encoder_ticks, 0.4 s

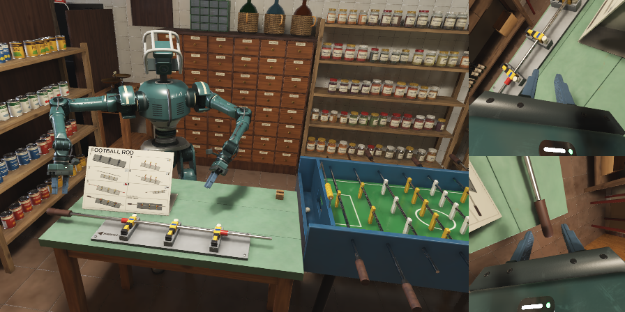R joints 65 94 -83 99 -108 45 -44, 434 -565 132, 47 -16 -87, 73 -47 49, 56. L joints 81 31 -96 70 113 -34 101, 635 63 158, 37 -65 -67, -87 2 -50, 32. Torso joints 491. Base. Camera 1837 -345 927, -82 36 -44, 39 92 4
2783,3114,1101,3173,816,2558,1545,56,2970,2400,959,2850,3336,1657,3201,32,491,0,0,2048

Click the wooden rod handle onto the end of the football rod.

2747,2948,1108,2948,968,2602,1375,56,2970,2401,959,2851,3336,1657,3201,32,491,0,0,2048
